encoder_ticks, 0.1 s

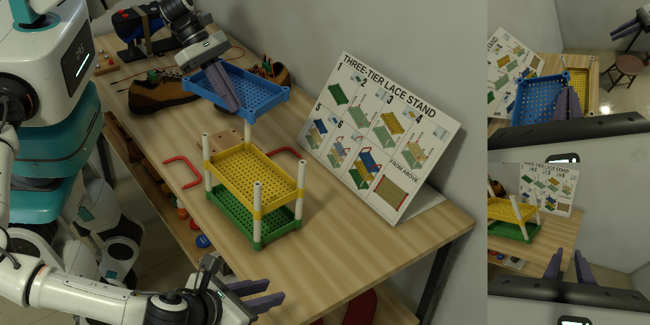R joints 53 73 -59 66 -40 55 -77, 588 -444 162, 61 60 -53, 70 -71 0, 30. L joints 110 30 -95 115 -105 60 55, 497 -22 296, 52 -41 -75, -62 -78 -1, 3. Torso joints 357. Camera 577 -1042 979, -5 77 -64, 100 5 -1
2651,2880,1375,2805,1587,2669,1172,30,3304,2392,967,3359,853,2734,2673,3,357

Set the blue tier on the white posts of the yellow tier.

2650,2879,1375,2804,1589,2670,1170,30,3281,2301,968,3267,856,2695,2623,0,357
